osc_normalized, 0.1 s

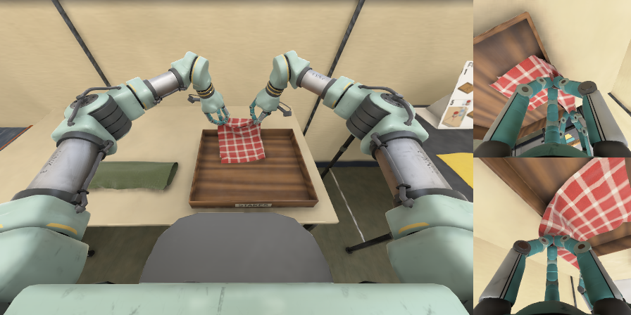R 667 -90 108, 18 26 -95, -40 90 17, 2, tips 0 -6 147, 5 6 147, -10 6 143. L 660 65 108, 20 -25 -95, 97 18 16, 2, tips 0 11 146, 5 -3 148, -10 -4 147. Base. Head 0 50. Camera 105 0 529, 64 0 -77, 0 -100 0

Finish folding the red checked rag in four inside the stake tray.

[-0.098, -0.003, -0.028, 0.006, 0.014, 0.011, 1.00, 0.000, 0.000, 0.000, 0.000, 0.000, 0.000, 0.000, 0.000, 0.000, -0.108, -0.009, -0.028, -0.001, 0.021, 0.012, 0.97, 0.000, 0.000, 0.000, 0.000, 0.000, 0.000, 0.000, 0.000, 0.000, 0.000, 0.000, 0.000, 0.000, 0.000]
